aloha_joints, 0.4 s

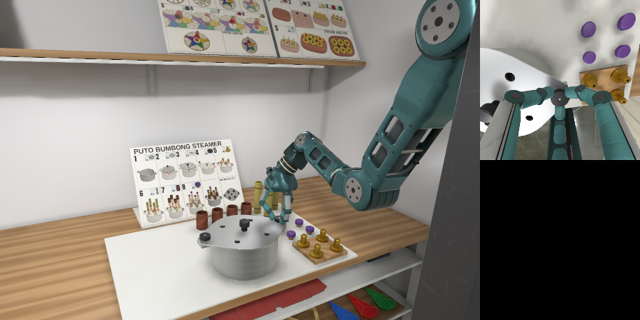R joints -17 18 86 33 -83 124, 482 185 126, -1 -1 -100, -26 -97 1, 24, tips 0 -20 151, 16 9 150, -20 11 151. Torso joints 824. Base. Camera -420 351 573, 96 -4 -28, -4 -100 2
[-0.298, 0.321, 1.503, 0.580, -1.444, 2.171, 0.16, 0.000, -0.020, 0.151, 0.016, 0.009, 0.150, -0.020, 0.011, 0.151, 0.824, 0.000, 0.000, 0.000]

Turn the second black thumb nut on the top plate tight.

[-0.398, 0.234, 1.633, 0.181, -1.195, 2.871, 0.07, 0.000, -0.019, 0.150, 0.014, 0.008, 0.149, -0.017, 0.010, 0.150, 0.824, 0.000, 0.000, 0.000]
